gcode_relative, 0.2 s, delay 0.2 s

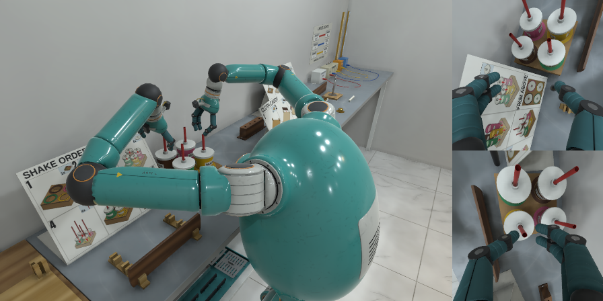R 466 -136 221, 25 15 -96, 96 -13 23, 26, tips 0 -23 146, 12 21 146, -12 21 146. L 482 79 257, 39 -38 -84, -92 -17 -35, 89, tips 0 54 146, 12 -53 147, -12 -52 147. Base. Camera -253 699 722, 51 -71 -48, -81 -58 0

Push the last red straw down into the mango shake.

T1 G91 G1 X3.5 Y-15.2 Z20.6 A3.0 B-1.6 C-7.1 S89.7
T1 M100 (thumb) 0.0 -9.4 -0.3
T1 M100 (index) 0.0 9.7 0.3
T1 M100 (middle) 0.0 9.5 0.2
T2 G91 G1 X2.5 Y21.1 Z13.2 A-2.6 B-0.1 C7.3 S89.6
